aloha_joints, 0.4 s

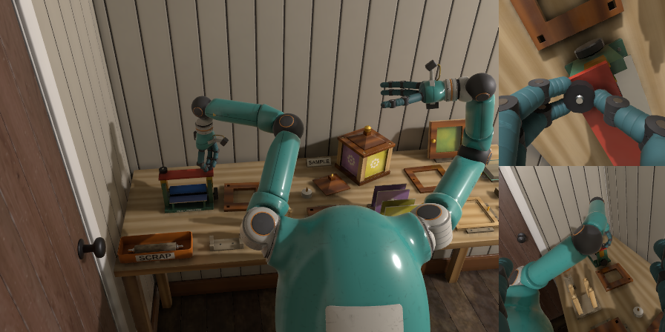R joints 117 66 12 113 118 -85 125, 311 -123 1294, 22 96 -19, 96 -25 -16, 126, tips 0 -75 146, 12 74 147, -12 74 147. L joints 155 11 109 94 -117 -89 -94, 505 406 940, 1 0 -100, -91 42 -1, 18, tips 0 17 145, 12 -18 146, -12 -17 146. Torso joints 300. Base. Camera -822 247 1878, 81 1 -58, -1 -100 -3
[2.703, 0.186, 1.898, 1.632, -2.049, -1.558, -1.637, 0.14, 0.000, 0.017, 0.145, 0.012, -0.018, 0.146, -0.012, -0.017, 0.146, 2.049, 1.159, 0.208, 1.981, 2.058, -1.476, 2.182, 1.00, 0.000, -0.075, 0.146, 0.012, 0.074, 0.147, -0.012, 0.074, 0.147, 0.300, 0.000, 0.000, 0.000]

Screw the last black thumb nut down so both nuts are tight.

[2.713, 0.191, 1.902, 1.628, -2.058, -1.552, -2.496, 0.02, 0.000, -0.012, 0.130, 0.012, 0.005, 0.136, -0.012, 0.007, 0.135, 2.056, 1.161, 0.206, 1.978, 2.059, -1.477, 2.184, 1.00, 0.000, -0.075, 0.146, 0.012, 0.074, 0.147, -0.012, 0.074, 0.147, 0.299, 0.000, 0.000, 0.000]
